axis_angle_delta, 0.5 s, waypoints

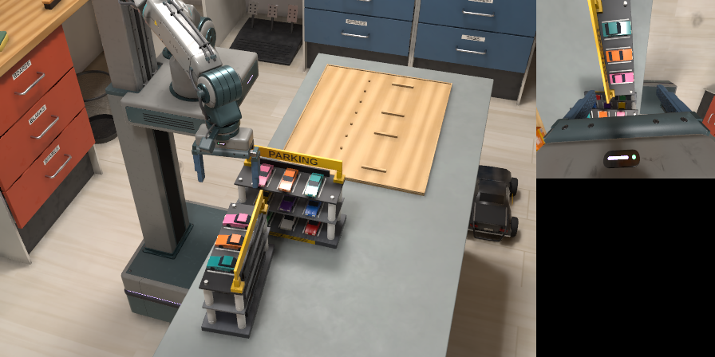R 357 -485 1112, 2 -8 -100, -99 -11 -1, 110. Base. Camera 801 -1412 2041, -26 69 -67, 95 32 -4

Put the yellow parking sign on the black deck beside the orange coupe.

position: -0.1 0.2 0.0; rotation: 0.67 0.74 0.01 0.5
base: 0.0 0.0 0.0
